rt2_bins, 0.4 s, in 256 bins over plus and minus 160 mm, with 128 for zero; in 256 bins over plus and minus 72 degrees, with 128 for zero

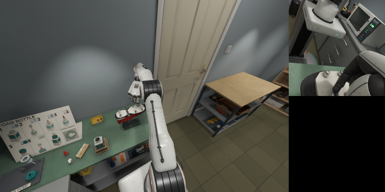R 602 -137 210, -5 4 -100, -76 65 7, 7, tips 11 46 174, 23 86 176, 9 63 90, -14 60 81, -31 59 73. Base. Camera 18 116 835, 67 -36 -65, -47 -88 0

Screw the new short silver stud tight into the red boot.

0 128 128 129 128 128 128 216 133 125 129 127 131 129 127 127 138 128 125 134 129 126 135 128 128 128
